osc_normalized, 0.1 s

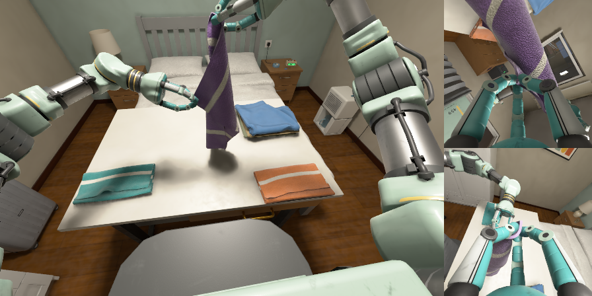R 597 -70 1343, 15 90 -41, 96 -24 -16, 0, tips 0 -7 147, -1 8 144, -8 3 148. L 569 15 1146, -17 -92 -36, 98 -20 7, 0, tips 0 8 147, 6 -5 147, -7 -5 148. Base. Head -8 48. Camera 106 -11 1432, 66 -9 -75, -14 -99 0

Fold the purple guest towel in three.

[0.004, -0.008, -0.007, 0.003, 0.036, -0.089, 0.41, 0.000, 0.000, 0.000, 0.000, 0.000, 0.000, 0.000, 0.000, 0.000, 0.002, 0.018, 0.016, 0.027, -0.023, 0.015, 0.42, 0.000, 0.000, 0.000, 0.000, 0.000, 0.000, 0.000, 0.000, 0.000, 0.000, 0.000, 0.000, 0.000, 0.000]
